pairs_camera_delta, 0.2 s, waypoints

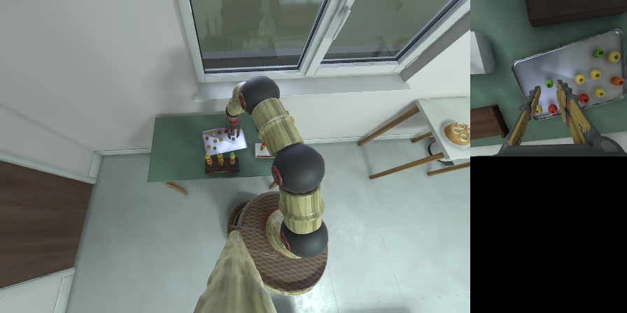R -10 -145 1136, -1 35 94, -100 -3 0, 37. Base. Camera 1083, 0 -36 -93

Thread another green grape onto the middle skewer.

position x=-1 y=+9 z=+22 | base forward=+0 left=+0 turn_left=+0.0
